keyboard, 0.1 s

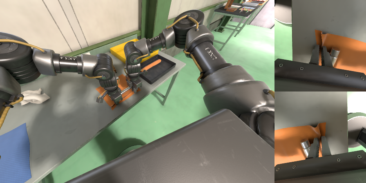R -23 510 413, 0 100 0, 66 0 -75, 10. L -135 510 312, 0 100 0, -66 0 75, 9. Base. Head -22 52. Camera 524, 0 78 62, 100 0 0

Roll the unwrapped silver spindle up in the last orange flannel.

R> w1 x3 L> x3
